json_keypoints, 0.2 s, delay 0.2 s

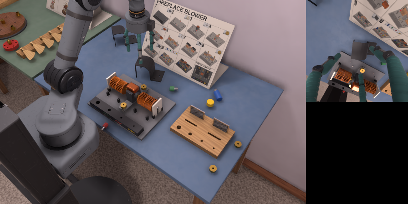R 565 84 138, -2 0 -100, 95 -30 -2, 106. Base. Camera -144 -595 940, 49 43 -76, 63 -78 -3
{"arm": {"points": [566.9, 83.8, 258.4, 504.5, 102.4, 139.5, 624.7, 64.7, 137.3]}, "base": [0.0, 0.0, 0.000]}

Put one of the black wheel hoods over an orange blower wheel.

{"arm": {"points": [593.2, 72.0, 233.2, 532.1, 89.7, 113.5, 653.2, 54.8, 112.9]}}
